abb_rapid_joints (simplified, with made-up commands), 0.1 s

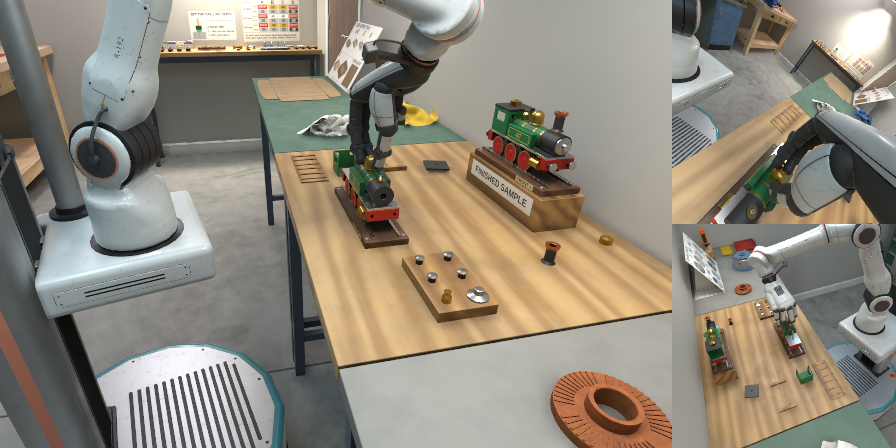R joints 34 18 91 -9 116 -168, 489 -168 982, 0 0 -100, -4 100 0, 20, tips 22 45 177, 34 86 179, 9 87 178, -14 57 94, -31 55 84. Torso joints 422. Base. Camera 89 -829 1260, 39 79 -48, 90 -44 1
MoveAbsJ [33.5,17.6,91.2,-9.2,116.0,-168.1], v10, fine, tool0;
g_MoveTo 20.5;
Set_thumb [21.7,45.0,176.8];
Set_index [33.9,86.3,179.0];
Set_middle [9.4,87.2,178.4];
Set_ring [-14.0,57.4,93.8];
Set_little [-30.6,55.1,84.3];
Set_torso [422.0];
Set_base [0.0,0.0,0.0];

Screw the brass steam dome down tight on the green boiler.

MoveAbsJ [33.6,17.6,91.2,-9.2,116.0,-168.2], v10, fine, tool0;
g_MoveTo 3.8;
Set_thumb [21.7,46.0,176.8];
Set_index [33.9,84.3,178.0];
Set_middle [9.4,81.2,178.4];
Set_ring [-14.0,57.4,93.9];
Set_little [-30.3,55.0,84.2];
Set_base [0.1,0.1,0.0];
